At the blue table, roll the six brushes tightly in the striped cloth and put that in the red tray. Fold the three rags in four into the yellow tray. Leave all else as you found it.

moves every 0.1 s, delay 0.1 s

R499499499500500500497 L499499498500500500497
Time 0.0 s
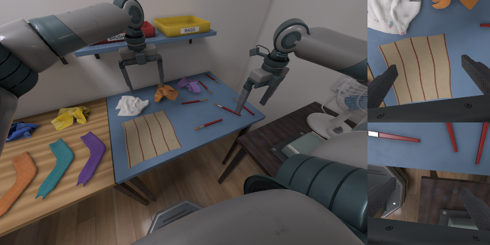C549 R570594349499600500592501538128e642544307 L455585371500600500592500538128e401529306 E477549

R498500499500498500500 L497500496501502500500
R495502500500494500495 L494502492501506499497
R492503500500491500500 L490504488502509499500
R489504501500488500495 L487506485503511499495
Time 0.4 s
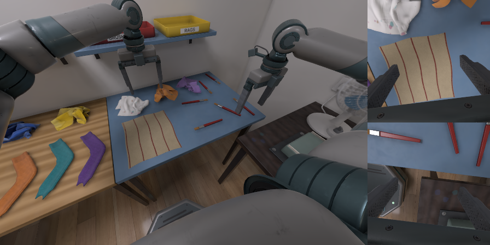C549 R569595349499600500591501542120e642543308 L453586370500600501594500535122e399529305 E477549

R488505501500487500500 L485507483503513499500
R487506502500485500494 L485508482503515498495
R486507502500484500500 L484509481503516498500
R485507503501483500493 L483509479504517498495
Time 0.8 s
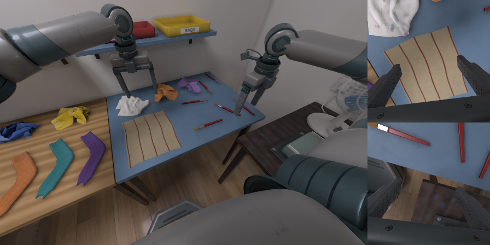C549 R565597350499600499582501557109e640541311 L448589364502600505598497518112e389532301 E477549

R484508502501482500500 L481509478504518498500
R484508502501481500493 L480509476504519498494
R483509502500480500500 L480511476504519498500e468510478
R483509503500480500493e487488515 L480511475505520498494e467512475
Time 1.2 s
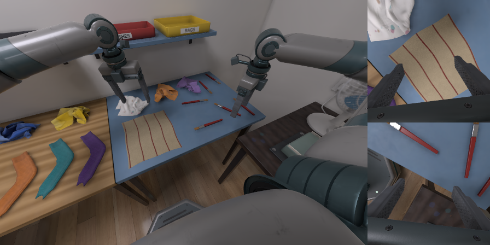C549 R560601351499600500567500574095e637538315 L442593356506599509600494495101e377536294 E477549

R482509503500479500500 L479511475505520498500
R482509503500479500493 L478511474504521498494
R482509503500479500500 L478512474504521498500
R482509504500479500493 L479512474504521498495
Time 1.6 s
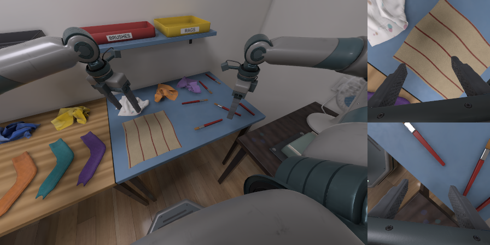C549 R553605353500600499545501589081e632534321 L434597348511599513595493469089e365541285 E477549

R482509504500479500500 L479512474505521498500
R481509503501479500493 L479511473505521498494
R482509502501479500500e484493515 L479511473504520498500
R482509502500479501494e484493514 L480510474504520498495
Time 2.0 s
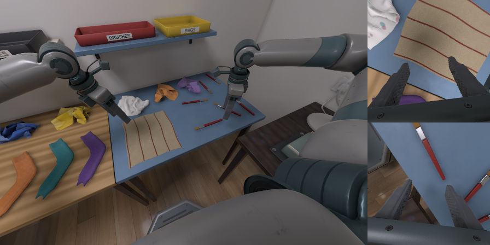C549 R547608355500600500520500598067e627532326 L427602339517597515583494445078e354547273 E477549

R483509503500480501500 L481510475504520498500
R484509503500481500494 L481510476504519498496
R485508503500482500500 L482510477504518498500
R486507503500483500496 L483509478504517499496e485507471
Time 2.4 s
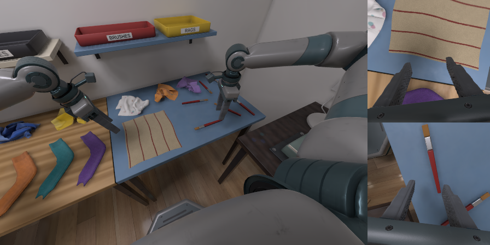C549 R541612356500600500495500600055e621530331 L420606330524596515567495426069e346552261 E477549

R486507502500485500500 L484508480504516499500
R487506502501485500496 L486507481503514499497
R489506502501487500500 L487507483503513499500
R490505501500488500500 L488506485503512499500
